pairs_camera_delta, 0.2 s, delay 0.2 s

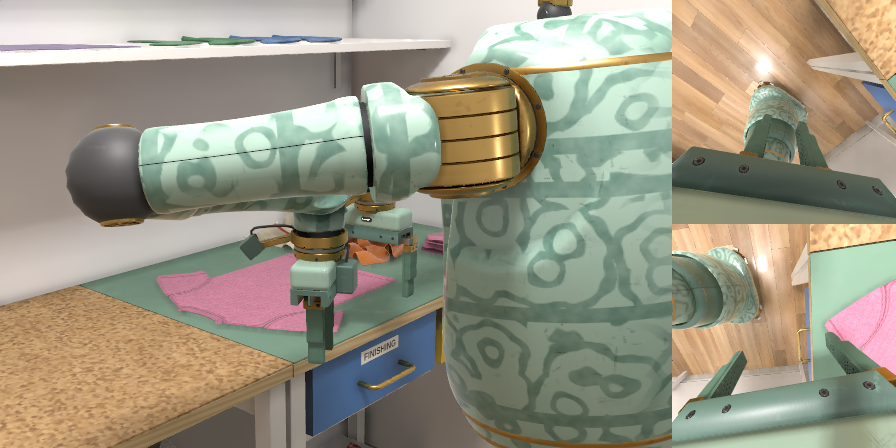R 61 91 1280, 1 97 24, -83 -13 55, 110. L -19 155 1023, 1 97 24, 21 -24 95, 35. Base. Camera 1312, 0 -97 -24

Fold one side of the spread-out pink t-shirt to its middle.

R: position x=+0 y=+17 z=+4 rotation rx=+0.1 ry=-0.6 rz=+0.3 | L: position x=+0 y=+17 z=+5
